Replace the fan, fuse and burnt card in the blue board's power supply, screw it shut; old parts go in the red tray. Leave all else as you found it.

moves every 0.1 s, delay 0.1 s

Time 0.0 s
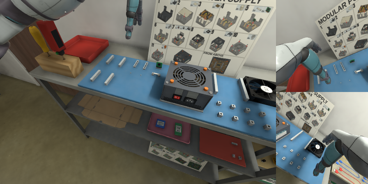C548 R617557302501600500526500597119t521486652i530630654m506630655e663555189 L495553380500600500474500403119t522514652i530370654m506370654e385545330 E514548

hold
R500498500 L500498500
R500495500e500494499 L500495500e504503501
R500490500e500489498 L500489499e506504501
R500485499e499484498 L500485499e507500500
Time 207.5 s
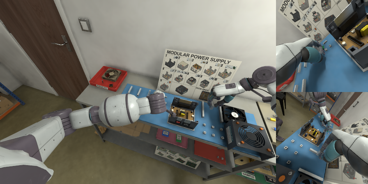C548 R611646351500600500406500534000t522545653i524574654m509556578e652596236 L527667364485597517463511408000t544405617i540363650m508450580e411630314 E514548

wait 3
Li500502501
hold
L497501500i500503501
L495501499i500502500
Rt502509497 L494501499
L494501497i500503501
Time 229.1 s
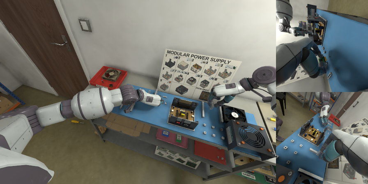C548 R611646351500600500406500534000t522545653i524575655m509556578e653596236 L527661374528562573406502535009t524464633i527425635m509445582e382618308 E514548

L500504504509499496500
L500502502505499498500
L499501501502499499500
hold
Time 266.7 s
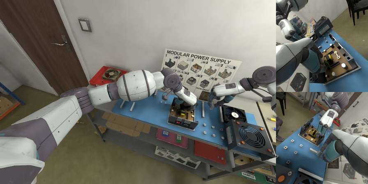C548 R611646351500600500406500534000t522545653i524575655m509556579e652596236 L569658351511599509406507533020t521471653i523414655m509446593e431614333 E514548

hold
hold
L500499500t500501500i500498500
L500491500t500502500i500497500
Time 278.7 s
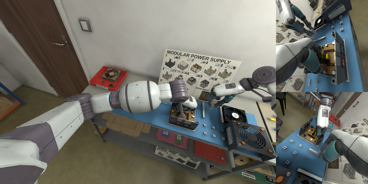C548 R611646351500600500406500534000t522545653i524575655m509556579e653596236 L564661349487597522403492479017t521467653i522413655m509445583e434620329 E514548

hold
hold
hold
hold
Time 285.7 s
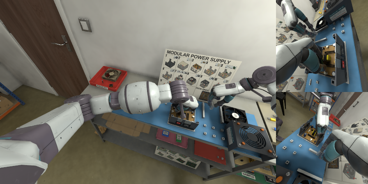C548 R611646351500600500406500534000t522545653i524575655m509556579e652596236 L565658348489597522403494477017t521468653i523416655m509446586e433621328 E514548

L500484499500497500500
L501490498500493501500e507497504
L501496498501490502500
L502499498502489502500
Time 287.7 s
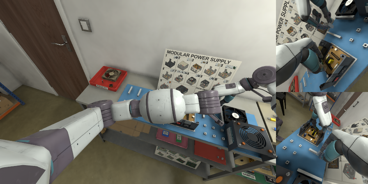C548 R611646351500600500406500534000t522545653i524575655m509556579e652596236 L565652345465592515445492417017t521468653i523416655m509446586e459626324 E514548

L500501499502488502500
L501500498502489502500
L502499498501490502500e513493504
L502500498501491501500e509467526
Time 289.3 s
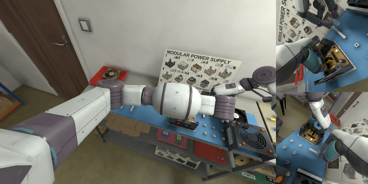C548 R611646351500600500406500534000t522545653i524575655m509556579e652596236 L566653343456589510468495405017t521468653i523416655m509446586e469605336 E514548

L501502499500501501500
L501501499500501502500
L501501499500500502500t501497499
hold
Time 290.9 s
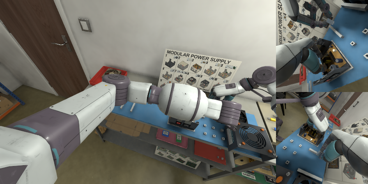C548 R611646351500600500406500534000t522545653i524575655m509556579e652596236 L567655342448585513468495405017t522468653i523416655m509446586e476599338 E514548

L501501499e506494501
L502501499500500501500e505495501
L502502499500500501500e505496501
L502502499500500502500e506495501
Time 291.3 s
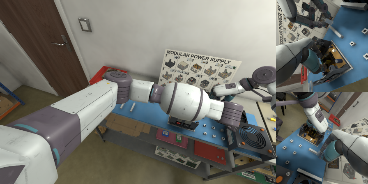C548 R611646351500600500406500534000t522545653i524575655m509556579e652596236 L568656342447583514468495405017t522468653i523416655m509446586e478597338 E514548

Le505495501
L501501500501500501500
L502502499501500501500
L502503499i500501500
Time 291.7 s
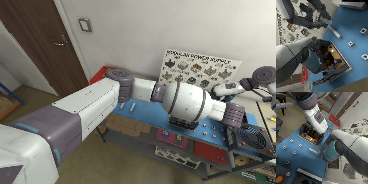C548 R611646351500600500406500534000t522545653i524575655m509556579e652596236 L568656342445582514468495405013t522466652i523418654m509446586e480595339 E514548

L502502499
hold
hold
L500500500
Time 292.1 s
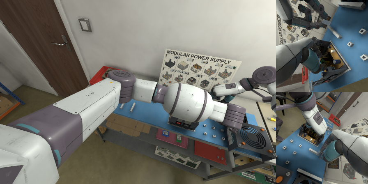C548 R611646351500600500406500534000t522545653i524575655m509556579e653596236 L569657342444582515468495405013t522465652i523417654m509446586e481596338 E514548

hold
Li500502500
hold
Lt499499500
Li500502499
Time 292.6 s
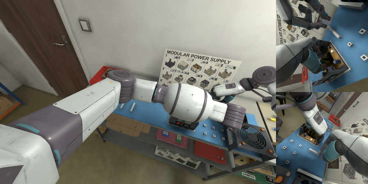C548 R611646351500600500406500534000t522545653i524575655m509556579e653596236 L569656342444582515468495405013t522465652i523418655m509446586e481595338 E514548

hold
Lt500499500i500503499
Li500502500
Lt500502501i500499500m500500501
L500499500t500508501i499494500m500500503
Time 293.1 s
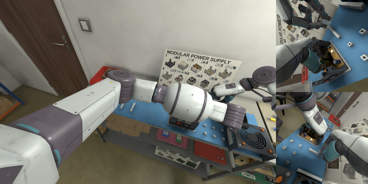C548 R611646351500600500406500534000t522545653i524575655m509556579e653596236 L569656342444582515468495405012t521465652i523418654m509446586e481595338 E514548

L500498500t500511501i499491500m500501505e501495502
Lt500509500i499491500
Li499495500m500500503
L501499500m500499502
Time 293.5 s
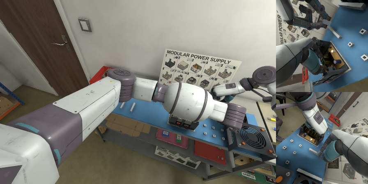C548 R611646351500600500406500534000t522545653i524575655m509556579e652596236 L569656342444582515468495405027t521475653i522408654m509447591e481594339 E514548

L503491499m500499502e505487504
L504483498t500498500i500501500e508476507
L505481498500502500500t500499500i500500501e506474508
L503486497500505500500t500496500i500503500m500500498e502478508
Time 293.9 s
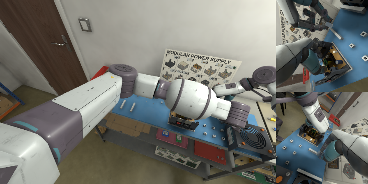C548 R611646351500600500406500534000t522545653i524575655m509556579e652596236 L571651341445582515467496406027t521475653i522408655m509446593e483587341 E514548

L500493497500509499500t500500501i500501500m500499500e496478510
L498496498500513498500t500500501i500502499m500500501e489480510
L497499497499515498500t500498500i500504500m500500499e484485509
L497500496499516499500t500499499i500501500m500500501
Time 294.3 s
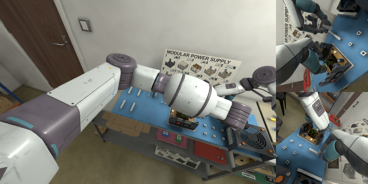C548 R611646351500600500406500534000t522545653i524575655m509556579e652596236 L571649340449583524452496412025t521474654i522410654m509446592e480579345 E514548

L496500497499516499500i500501500
L497500497499516498500t500501500
L496500498499516498500
L497500497499516498500e477499506
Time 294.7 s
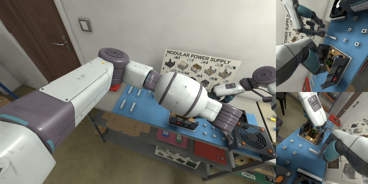C548 R611646351500600500406500534000t522545653i524575655m509556579e652596236 L570649339456584533435496424024t521473653i522411654m509446593e474577347 E514548

L496500497499516498500
L496501497499516498500
L496499498500516498500
L496500498499516498500
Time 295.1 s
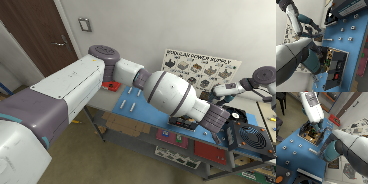C548 R611646351500600500406500534000t522545653i524575655m509556579e653596236 L569649338468585543418498443024t521473653i522411654m509446593e463574350 E514548

L496500498499516499500
L497500499499516498500
L497500498499516498500e476489504
L496501498499516498500
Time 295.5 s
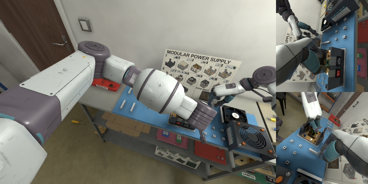C548 R611646351500600500406500534000t522545653i524575655m509556579e653596236 L568649338481586548407499464024t521473653i522411654m509446593e454571352 E514548

L496499498499516498500
L496500498499516498500
L496500499499516498500
L496501499499516499500e478488502
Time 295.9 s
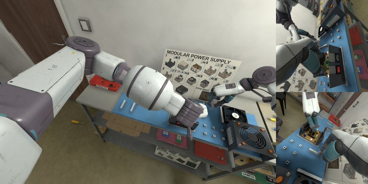C548 R611646351500600500406500534000t522545653i524575655m509556579e653596236 L567649337494586551401501486024t521473653i522411654m509446593e444568353 E514548

L496501499499516499500e479486502
L497500499499516498500e480486501
L496500499499516498500
L496500499499516498500
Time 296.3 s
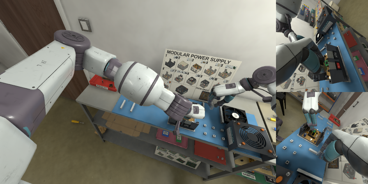C548 R611646351500600500406500534000t522545653i524575655m509556579e652596236 L566649336507586550400503509024t521473653i522411654m509446593e436562353 E514548

L496500500499516499500
L497500500499515499500
L498500500499512499500
L498501500499509499500
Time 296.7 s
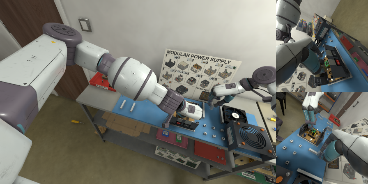C548 R611646351500600500406500534000t522545653i524575655m509556579e653596236 L565649335519586547404505529024t521473653i522411654m509446593e431557353 E514548

hold
hold
hold
L500505501500498500500
L501509502501496499500
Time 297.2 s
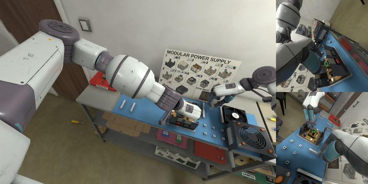C548 R611646351500600500406500534000t522545653i524575655m509556579e653596236 L565649335521586546406506533024t521473653i522411654m509446593e430556353 E514548

L501513503502494499500
L501512503502494499500
L501510503e502513499
L501509503501498500500e503507499
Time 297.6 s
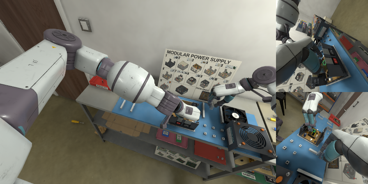C548 R611646351500600500406500534000t522545653i524575655m509556579e653596236 L565653337518585549404506526024t521473653i522411654m509446593e430564352 E514548

L501509503
L501508503
hold
hold
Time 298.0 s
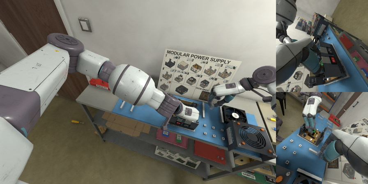C548 R611646351500600500406500534000t522545653i524575655m509556579e652596236 L566657338517585550403506524024t521473653i522411654m509446593e431566352 E514548

hold
hold
L501500500
Lt500498500
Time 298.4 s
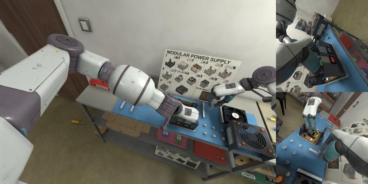C548 R611646351500600500406500534000t522545653i524575655m509556579e652596236 L566657338518585550403506525024t521473653i522411654m509446593e431567352 E514548

Lt500495500i500504500
Lt500492500i501508500
Lt500490500i501510500
Lt500490500i501511500
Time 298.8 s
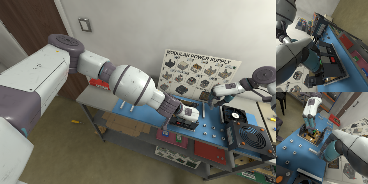C548 R611646351500600500406500534000t522545653i524575655m509556579e652596236 L566657338518585550403506525013t522466653i523418655m509446593e431567352 E514548

Lt500498500i500501500m500500499
Lt500499499i500501499m500500496
hold
Lt501494499i501506499m500500496
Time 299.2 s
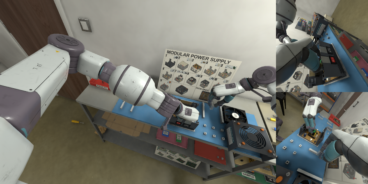C548 R611646351500600500406500534000t522545653i524575655m509556579e652596236 L566657338518585550403506525012t521465653i523419655m509446590e431567352 E514548

Lm500500496
hold
hold
Lm500500499
L500498500
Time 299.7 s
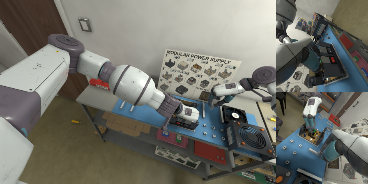C548 R611646351500600500406500534000t522545653i524575655m509556579e652596236 L566657338518585550403506525011t521464654i523420655m509445586e431567352 E514548

L500492500
L500486501499500500500
L501485505494501501500
L502489508489502502500
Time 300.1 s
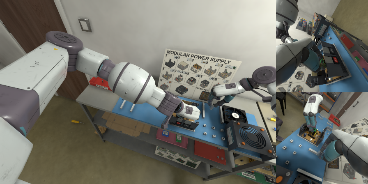C548 R611646351500600500406500534000t522545653i524575655m509556579e653596236 L566653339517587547403506525011t522464654i523420655m509445586e431562353 E514548

L503492511486502502500e511457505
L503494512484502502500e517451504
L503494513484502503500e525443502
L503493512484502503500
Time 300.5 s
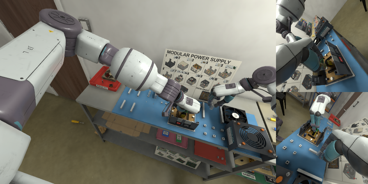C548 R611646351500600500406500534000t522545653i524575655m509556579e652596236 L567651342516594531404508526011t522464654i523420655m509445586e434549354 E514548

L503494509486502502500
L504496507488501502500
L503498506490501502500
L502495510492501501500e565440477
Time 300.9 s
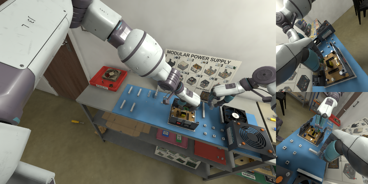C548 R611646351500600500406500534000t522545653i524575655m509556579e653596236 L568649345514598511404511527011t522464654i523420655m509445586e458516350 E514548

L501495510493501501500e539467484
L500497508493501502500e515492495
L500497507493500502500e503502500
L500499507493500501500e503504501
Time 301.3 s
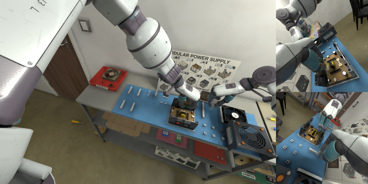C548 R611646351500600500406500534000t522545653i524575655m509556579e652596236 L568647348512599501404511527011t522464654i523420655m509445586e467509346 E514548

L502497508495501501500e503502500
L504497508e504502500
L504496508e501501500
L503494508501499499500
